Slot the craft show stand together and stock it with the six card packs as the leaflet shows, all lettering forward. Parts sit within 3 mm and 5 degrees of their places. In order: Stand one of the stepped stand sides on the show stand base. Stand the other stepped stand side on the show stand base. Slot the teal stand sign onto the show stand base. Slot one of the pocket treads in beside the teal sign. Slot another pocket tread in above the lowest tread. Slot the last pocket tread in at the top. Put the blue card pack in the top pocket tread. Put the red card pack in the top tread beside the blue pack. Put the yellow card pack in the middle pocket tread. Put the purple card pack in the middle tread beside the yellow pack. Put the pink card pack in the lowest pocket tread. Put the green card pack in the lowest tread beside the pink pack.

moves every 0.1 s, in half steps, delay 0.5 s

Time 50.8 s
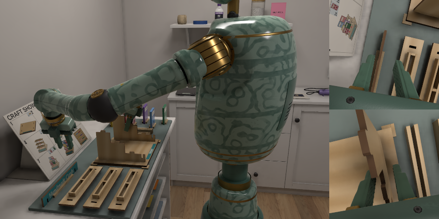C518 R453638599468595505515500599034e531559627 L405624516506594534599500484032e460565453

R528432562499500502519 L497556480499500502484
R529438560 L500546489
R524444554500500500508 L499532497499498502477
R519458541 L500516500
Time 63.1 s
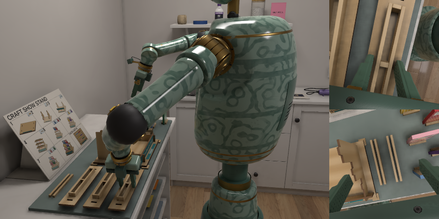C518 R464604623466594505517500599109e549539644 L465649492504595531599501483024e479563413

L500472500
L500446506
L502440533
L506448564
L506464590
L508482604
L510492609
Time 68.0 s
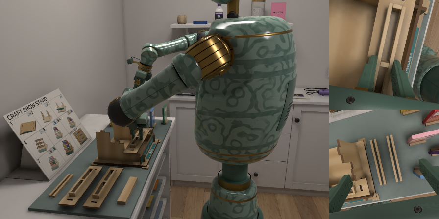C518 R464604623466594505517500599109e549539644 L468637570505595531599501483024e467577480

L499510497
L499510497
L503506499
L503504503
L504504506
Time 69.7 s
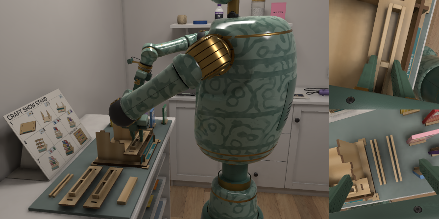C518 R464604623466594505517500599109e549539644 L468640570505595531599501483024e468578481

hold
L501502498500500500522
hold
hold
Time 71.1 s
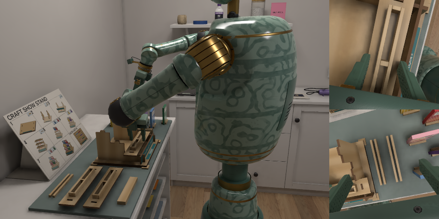C518 R464604623466594505517500599109e549539644 L468636569505595531599501483046e466576480

L470508405
L472512406
L472514406500500500503
L472514406502500501500
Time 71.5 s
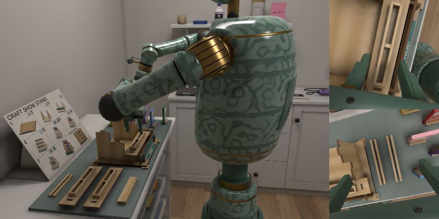C518 R464604623466594505517500599109e549539644 L464625558504595531599501483046e461570468

L472514406
L471512408501502498500
L471512408501502498500
L471512408
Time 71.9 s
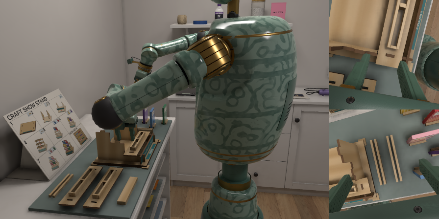C518 R464604623466594505517500599109e549539644 L457628537504595532599501483049e462569448

L471512408
L476512418502498501500
L479510432
L486506452
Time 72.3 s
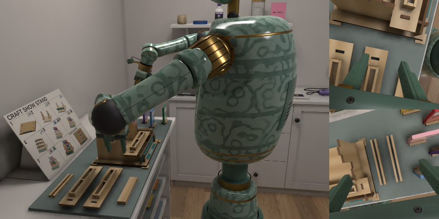C518 R464604623466594505517500599109e549539644 L451631517505594533598501483049e467565430

L492504471
L496502488
hold
hold
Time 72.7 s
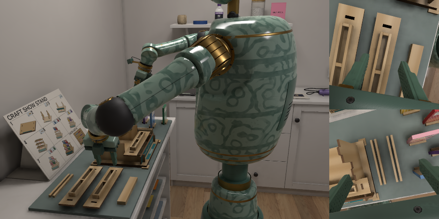C518 R464604623466594505517500599109e549539644 L445633499505594534599501483049e473560418

hold
L502520501
L502542501
L503554499
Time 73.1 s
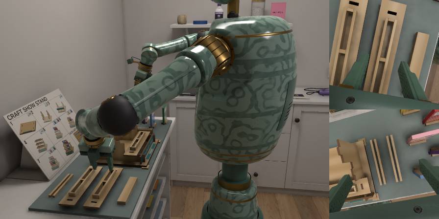C518 R464604623466594505517500599109e549539644 L444634495505594534599501483049e474559416

L503554499500500500485
L500544500
L500532500
L501516498
hold
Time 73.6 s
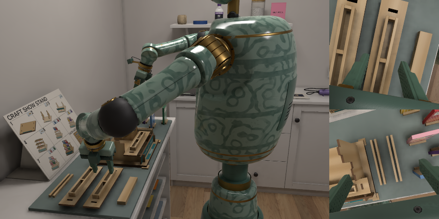C518 R464604623466594505517500599109e549539644 L444640495505594534599501483049e474562418

hold
L502500501500500500466
hold
hold
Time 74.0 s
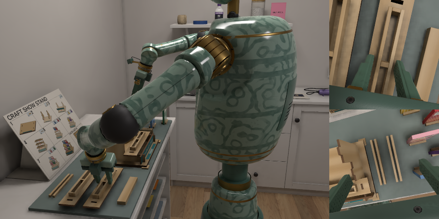C518 R464604623466594505517500599109e549539644 L444649495505594534599501483034e475566420

hold
hold
hold
L500476500
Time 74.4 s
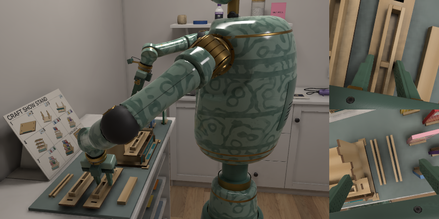C518 R464604623466594505517500599109e549539644 L444649495505594534599501483024e475566420

L500450506
L505432527
L507424550
L507422565
L509428572
L513440580
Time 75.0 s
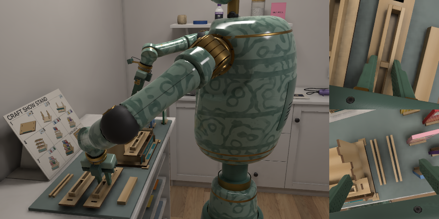C518 R464604623466594505517500599109e549539644 L444646496505594534599501483024e474564419

L515452585
L516470594
L518486599
L518494599
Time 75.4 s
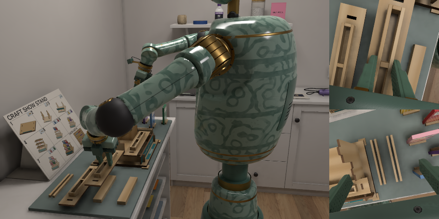C518 R464604623466594505517500599109e549539644 L445629507505594534599501483024e469561424

L518496599
L518498599
L518498599
L519500597
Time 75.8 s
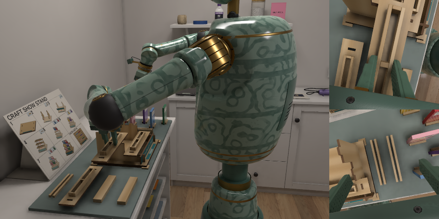C518 R464604623466594506517500599109e549539644 L449621526505594534599500483024e462564440

L517500596
L512504586
L507510571
L498520544
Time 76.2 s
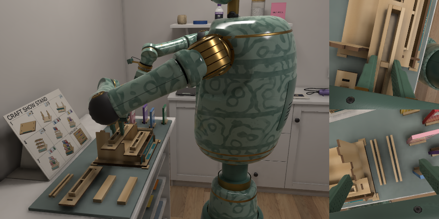C518 R464604623466594506517500599109e549539644 L452620548505594534599500483024e459566460

L493526519
L495518502
hold
hold
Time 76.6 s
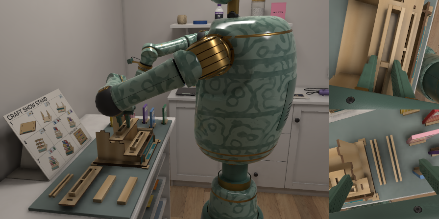C518 R464604623466594505517500599109e549539644 L456621568506594533599500483024e461567479

hold
L494504498
L489510496
L491510495
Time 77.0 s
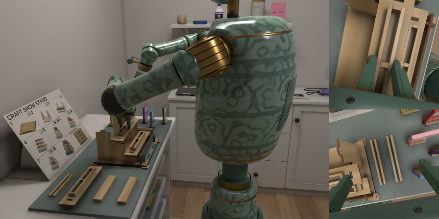C518 R464604623466594505517500599109e549539644 L455625572505594534599501483024e462569482

L498506499
L500504504
L501506509
L502506511
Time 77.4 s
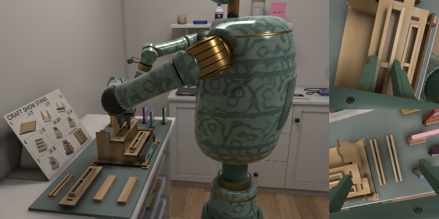C518 R464604623466594505517500599109e549539644 L454626572505594534599500483024e462569482

L503506510
L501508503
L500504496
L499500491
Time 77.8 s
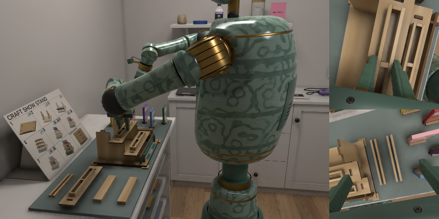C518 R464604623466594505517500599109e549539644 L453627573505594534599501483024e463569483

L500500489
hold
hold
hold
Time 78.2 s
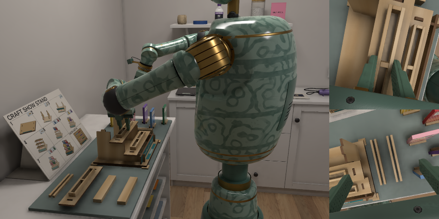C518 R464604623466594505517500599109e549539644 L453628574505594534599501483024e463570484

L500502500
L501504498
L501504498
L501502498500502500522
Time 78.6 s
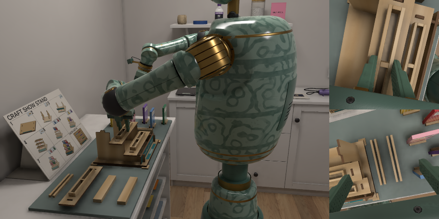C518 R464604623466594505517500599109e549539644 L453629572505594534599501483024e463570482

hold
hold
hold
hold
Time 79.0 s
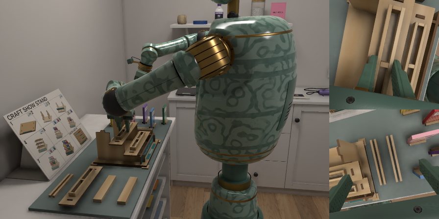C518 R464604623466594505517500599109e549539644 L453629572505594534599501483024e463570482

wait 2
L500476500
L499452497
L497438480
L494438459500500500503e481478454
L488458431
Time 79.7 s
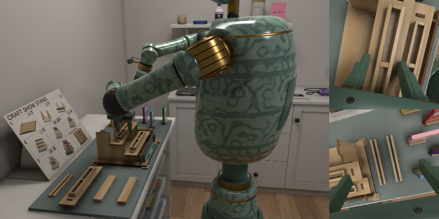C518 R464604623466594505517500599109e549539644 L453630572506594534598500483046e463570482

L483482410501500498500
L479500404
L474510405501500498500
L469518407
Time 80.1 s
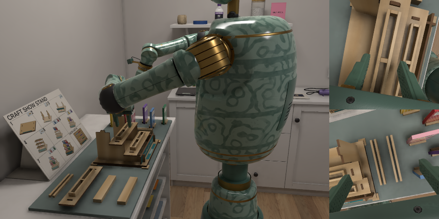C518 R464604623466594505517500599109e549539644 L453619569505594534598501483046e459565477

L466522410
L462526413501500498500
L460528414
L457530415502500501500
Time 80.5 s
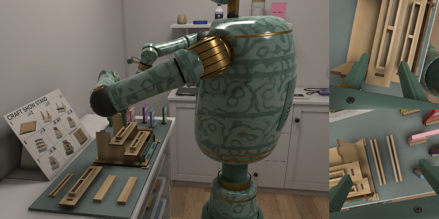C518 R464604623466594505517500599109e549539644 L448616551505593535599501483049e458564457

L457532417
L455532416
L457532417
L458528424
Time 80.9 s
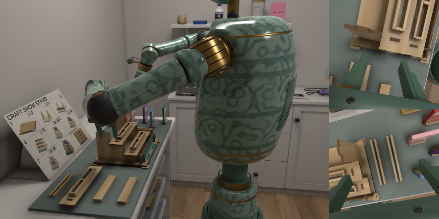C518 R464604623466594505517500599109e549539644 L440621531506593536599500483049e462564441

L464526431
L474518450502500501500
L484512468
L494504487
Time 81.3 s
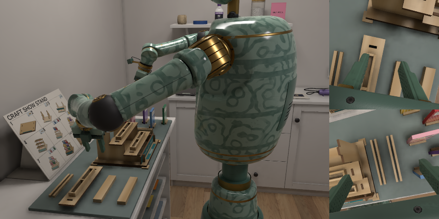C518 R464604623466594505517500599109e549539644 L430628513506593537598501483049e466563431

L497500497
hold
hold
L502520501
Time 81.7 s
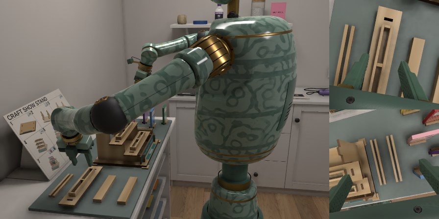C518 R464604623466594505517500599109e549539644 L423633500506592538598501483049e468563428

L502542501
L503554499
L503554499500498500485
L503544499
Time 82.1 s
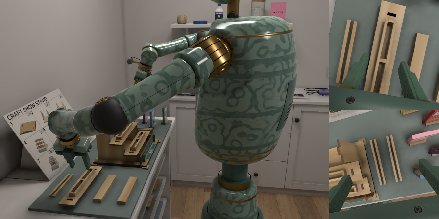C518 R464604623466594505517500599109e549539644 L423634499506593538598501483049e468563428

L501532498
L502516501
L500504500
hold
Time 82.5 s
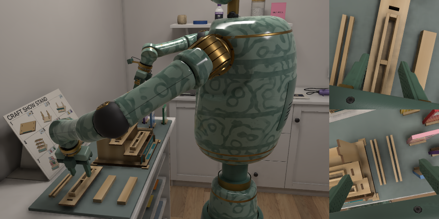C518 R464604623466594505517500599109e549539644 L423644499506592538599501483037e468568431

L500498500500500500466
hold
hold
hold
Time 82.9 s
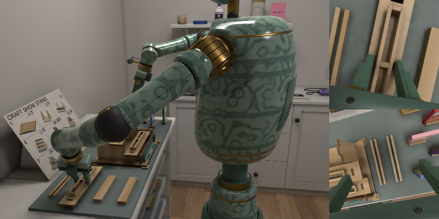C518 R464604623466594505517500599109e549539644 L423649499506592538599501483034e469570433

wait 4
L503498499
hold
hold
hold
L500474500
L500446500
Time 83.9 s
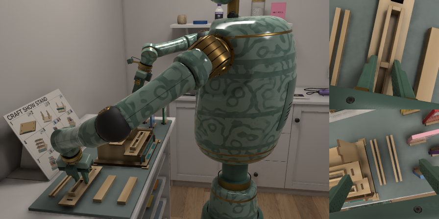C518 R464604623466594505517500599109e549539644 L423649499506592538599501483024e469570433

L500422500
L501406503
L507400515
L516406532
L525422552
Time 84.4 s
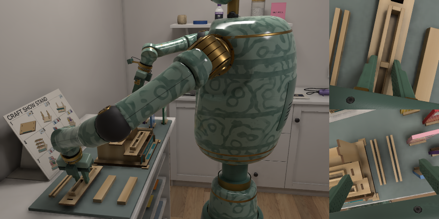C518 R464604623466594505517500599109e549539644 L423645499505593538599501484024e468567430

L533438570
L536456586
L533470594
L529482599
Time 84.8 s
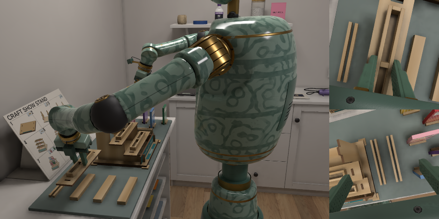C518 R464604623466594505517500599109e549539644 L424625501505593537599501484024e467559426

L524488599
L522492600
L518496599
L518498599
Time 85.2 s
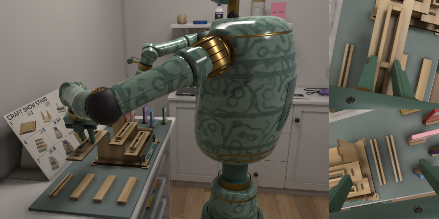C518 R464604623466594505517500599109e549539644 L431613517506593537599501483024e462558435

L518498599
L516498594
L514500587502500501500
L513502578e511508577
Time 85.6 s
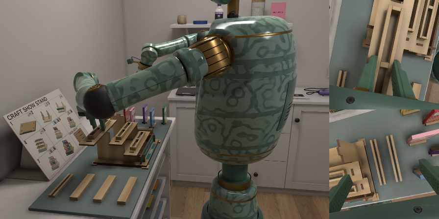C518 R464604623466594506517500599109e549539644 L436611539506593537599500483024e457560453

L508502569
L502508550
L494514532
L492510514
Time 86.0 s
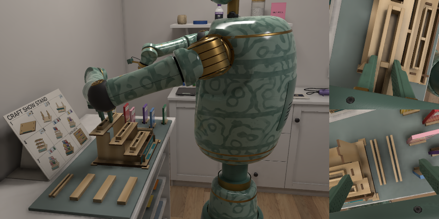C518 R464604623466594505517500599109e549539644 L439611560506593537599500483024e457560472

hold
hold
hold
L497504497
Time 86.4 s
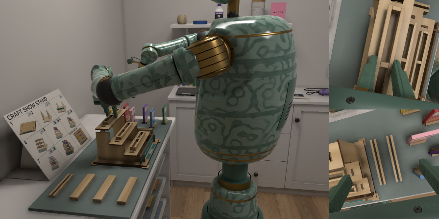C518 R464604623466594505517500599109e549539644 L441613574506593537599500483024e460561485

L491510495
L493512495
L498508499
L500504504
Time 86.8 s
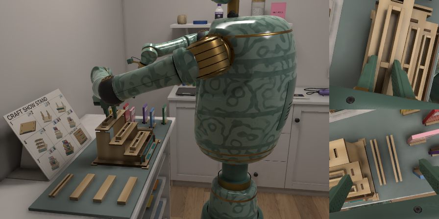C518 R464604623466594505517500599109e549539644 L440614575506592538599500483024e460561485

L501504509
L503504510
L503504510
L503504510
